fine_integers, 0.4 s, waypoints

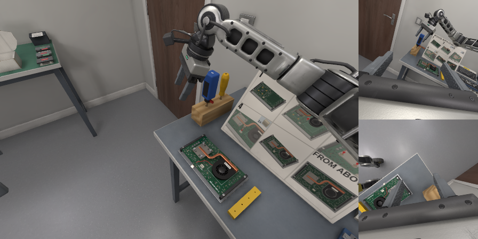R 542 -94 217, 10 34 -93, 99 3 12, 66. L 293 265 268, 61 -79 -7, -77 -61 18, 110. Base. Head -10 45. Camera 121 -14 506, 70 -12 -71, -17 -98 0
54152,-9387,21743,-20272,-21283,-4846,6592,29271,26455,26846,17678,-6698,15041,11000,0,0,0,-1744,7862

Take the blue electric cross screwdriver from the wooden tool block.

54123,-9198,21807,-20282,-21296,-4834,6592,29102,26626,26865,17680,-6692,15057,11000,567,-27,-480,-1762,7860
